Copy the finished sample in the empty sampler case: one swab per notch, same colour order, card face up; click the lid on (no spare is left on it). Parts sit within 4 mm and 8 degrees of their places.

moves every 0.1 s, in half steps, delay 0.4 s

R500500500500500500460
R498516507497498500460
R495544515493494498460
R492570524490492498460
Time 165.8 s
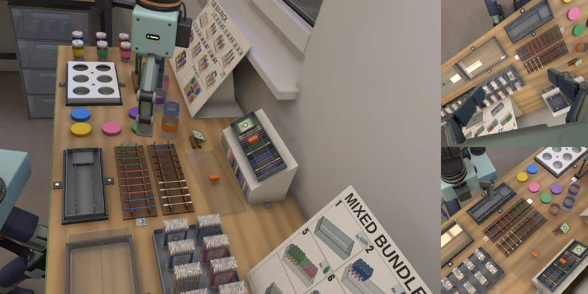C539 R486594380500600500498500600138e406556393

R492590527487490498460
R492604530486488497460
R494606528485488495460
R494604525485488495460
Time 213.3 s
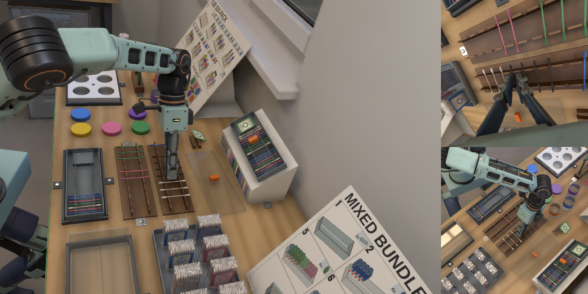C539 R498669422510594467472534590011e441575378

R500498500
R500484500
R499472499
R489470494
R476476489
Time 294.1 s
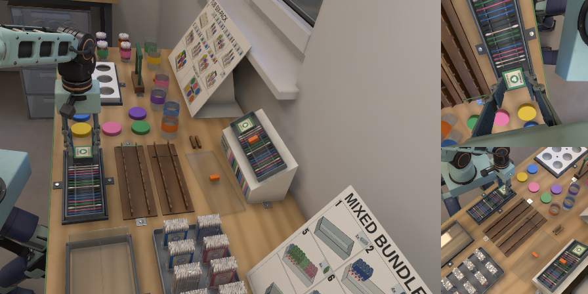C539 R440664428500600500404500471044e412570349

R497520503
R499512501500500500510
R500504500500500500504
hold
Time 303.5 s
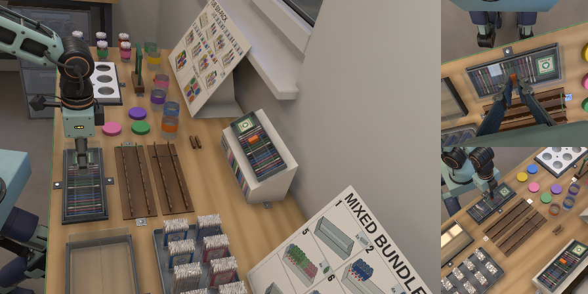C539 R446661408500600500471500596013e372556376

R500514500
R500514500
R500512500
R500512500
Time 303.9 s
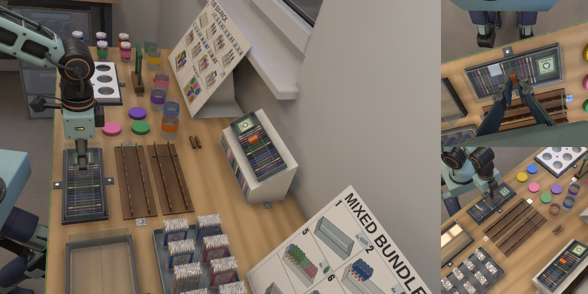C539 R446662408500600500471500596013e372556377

R500512500
R500514500
R500512500
R500506500
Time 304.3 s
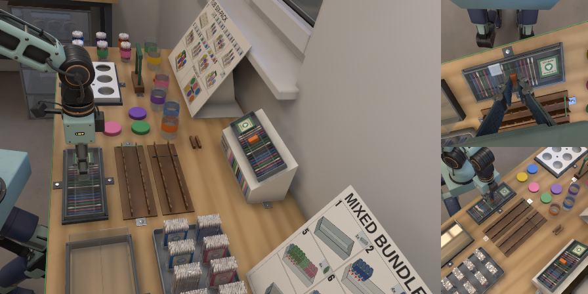C539 R446665408500600500471500596013e374556378

R500500500
R500494500
R500490500
hold
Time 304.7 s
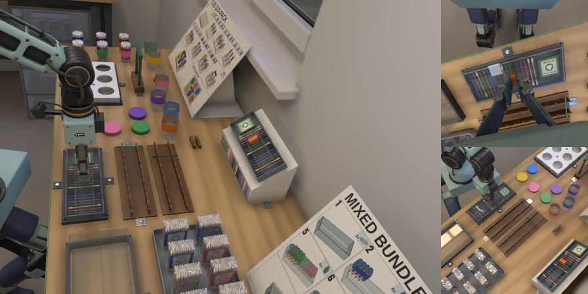C539 R446666408500600500471500596013e374555378

hold
hold
R500504500
R500508500500500500517
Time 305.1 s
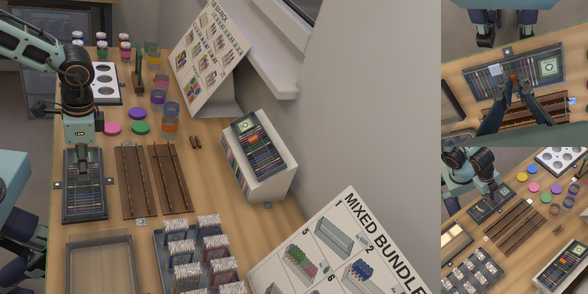C539 R446665408500600500471500596013e373556378

R500506500
hold
hold
R500496500
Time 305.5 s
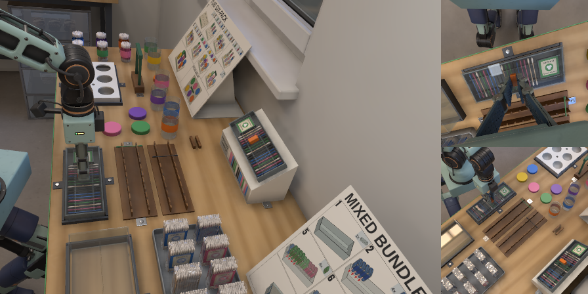C539 R446665408500600500471500596013e373556378

R500478500
R500460500
R500446500
R501438501
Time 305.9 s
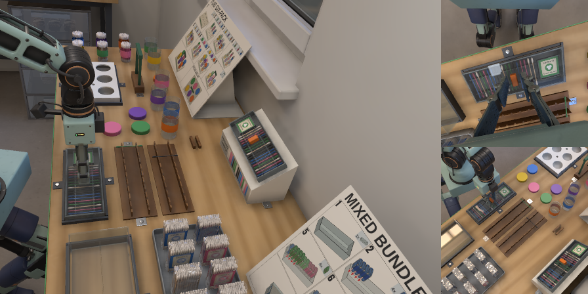C539 R446666408500600500471500596030e374556378

R506422503
R511406503e493504487
R518406505
R522412506
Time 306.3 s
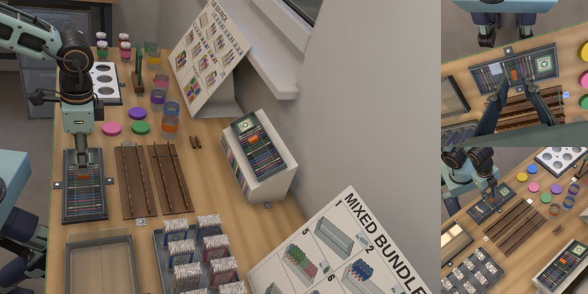C539 R446656408500600500471500596030e370557375

R521436508
R517462506
R510482504
hold
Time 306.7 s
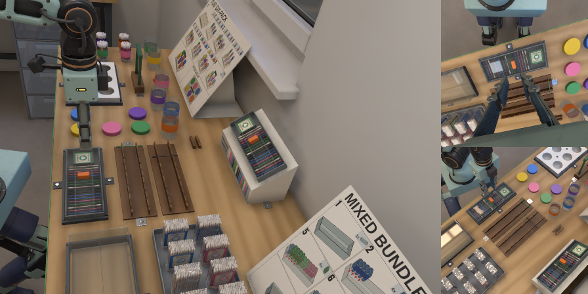C539 R449636409500600500471500596030e368558373

hold
hold
hold
hold
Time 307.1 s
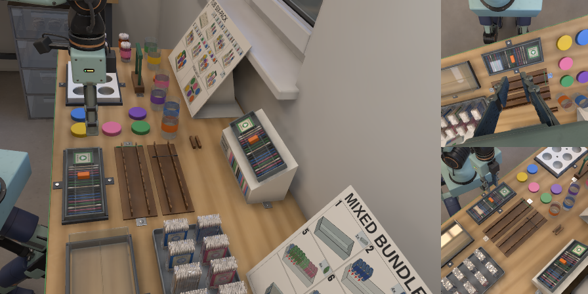C539 R452628410500600500471500596030e371557376

hold
hold
hold
hold
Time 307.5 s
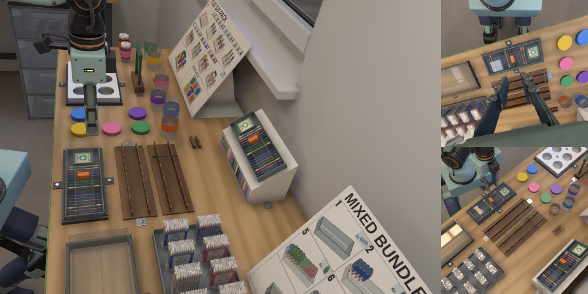C539 R452628410500600500471500596030e371557376

hold
hold
hold
hold
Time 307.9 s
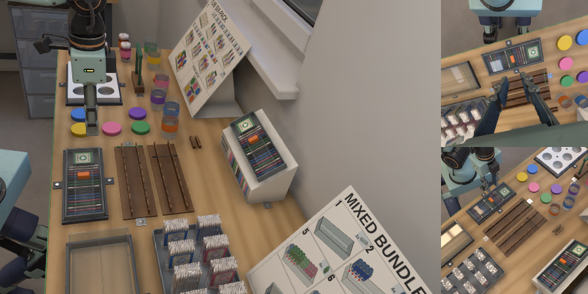C539 R452628410500600500471500596030e371557376

done
